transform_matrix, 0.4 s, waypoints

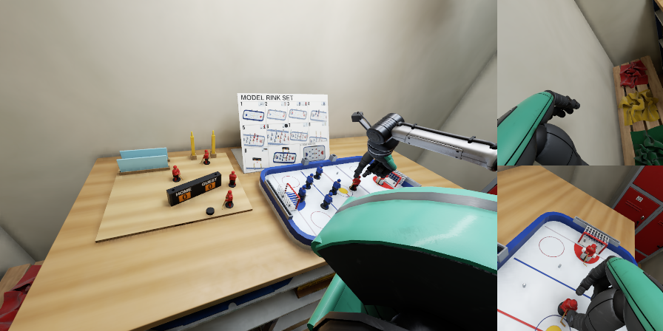R 183 -732 90, 20 -2 -98, -45 -89 -7, 15, tips 15 26 124, 15 66 126, 7 45 66, -10 41 59, -22 41 54. L 314 463 233, 0 0 -100, -100 0 0, 96, tips 15 12 123, 21 -106 124, 4 -106 125, -13 -107 122, -28 -104 102. Base. Head -46 29. Camera 126 -65 438, 54 -63 -56, -71 -70 10
right matrix: 0.874 -0.445 0.197 0.183 -0.450 -0.893 -0.020 -0.732 0.185 -0.072 -0.980 0.090; gripper: 0.015; thumb: 0.015 0.026 0.124; index: 0.015 0.066 0.126; middle: 0.007 0.045 0.066; ring: -0.010 0.041 0.059; little: -0.022 0.041 0.054
left matrix: -0.001 -1.000 -0.001 0.314 -1.000 0.001 -0.001 0.463 0.001 0.001 -1.000 0.233; gripper: 0.096; thumb: 0.015 0.012 0.123; index: 0.021 -0.106 0.124; middle: 0.004 -0.106 0.125; ring: -0.013 -0.107 0.122; little: -0.028 -0.104 0.102
base: 0.000 0.000 0.000
head: -0.799 0.501

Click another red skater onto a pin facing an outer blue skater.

right matrix: 0.952 -0.276 0.133 0.233 -0.278 -0.960 0.003 -0.680 0.127 -0.040 -0.991 0.122; gripper: 0.016; thumb: 0.015 0.025 0.124; index: 0.015 0.068 0.126; middle: 0.006 0.043 0.072; ring: -0.010 0.040 0.066; little: -0.021 0.039 0.058
left matrix: -0.001 -1.000 0.000 0.314 -1.000 0.001 -0.001 0.463 0.001 0.000 -1.000 0.233
head: -0.796 0.500
